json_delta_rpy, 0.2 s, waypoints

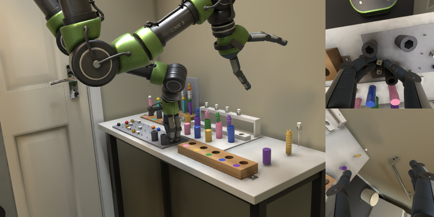R 578 -349 299, 78 -23 -58, 47 -39 79, 126, tips 0 -75 146, 12 74 147, -12 74 147. L 503 -2 25, 0 0 -100, 24 97 0, 16, tips 0 17 145, 12 -16 146, -12 -15 147. Base. Camera -174 -952 416, 55 80 -24, 81 -58 -7

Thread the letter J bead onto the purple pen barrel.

{"right": {"position": {"x": -0.1, "y": -0.1, "z": 0.2}, "index": {"index_x": 0.0, "index_y": -0.1, "index_z": 0.0}, "middle": {"middle_x": 0.0, "middle_y": -0.1, "middle_z": 0.0}}, "left": {"position": {"x": -0.1, "y": 0.0, "z": 0.0}, "rotation": {"roll": -0.3, "pitch": 0.3, "yaw": 0.0}, "grip": 0.04, "thumb": {"thumb_x": 0.0, "thumb_y": -5.6, "thumb_z": -0.1}, "index": {"index_x": 0.0, "index_y": 6.5, "index_z": 0.0}, "middle": {"middle_x": 0.0, "middle_y": 6.3, "middle_z": 0.1}}, "base": {"forward": 0.0, "left": -0.3, "turn_left": 0.0}}
